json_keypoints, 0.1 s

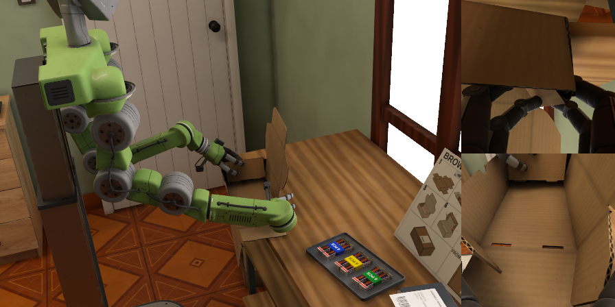R 497 -101 807, 5 91 -42, 100 -6 0, 126, tips 18 -100 128, 18 102 129, -18 103 129, -18 -102 129. L 489 122 845, 74 -2 -67, 1 100 -1, 28, tips 18 26 146, 18 -18 144, -18 -2 144, -18 23 145. Base. Camera 39 -1624 1842, 21 86 -46, 96 -28 -8
{"right": {"points": [490.2, -209.9, 858.0, 423.8, -96.9, 807.6, 569.6, -105.8, 807.3], "thumb": [18.4, -99.5, 127.8], "index": [18.4, 102.1, 128.8], "middle": [-18.4, 102.6, 128.6], "ring": [-18.4, -101.8, 128.8]}, "left": {"points": [399.5, 124.5, 925.0, 488.9, 146.2, 844.4, 488.4, 98.5, 845.1], "thumb": [18.4, 26.3, 145.7], "index": [18.4, -17.5, 144.0], "middle": [-18.4, -1.9, 143.6], "ring": [-18.4, 23.0, 145.5]}, "base": [0.0, 0.0, 0.000]}

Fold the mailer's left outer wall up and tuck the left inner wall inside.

{"right": {"points": [466.6, -204.2, 858.5, 409.0, -87.0, 806.8, 553.8, -106.8, 807.2], "thumb": [18.1, -101.2, 126.3], "index": [18.4, 102.3, 128.9], "middle": [-18.4, 102.5, 128.7], "ring": [-18.4, -102.4, 128.5]}, "left": {"points": [399.8, 123.7, 924.8, 488.8, 139.3, 844.2, 488.6, 106.6, 844.3], "thumb": [18.2, 6.6, 138.2], "index": [18.4, 1.8, 136.4], "middle": [-18.4, 21.5, 128.4], "ring": [-18.4, -4.9, 132.8]}, "base": [0.1, -0.1, 0.000]}
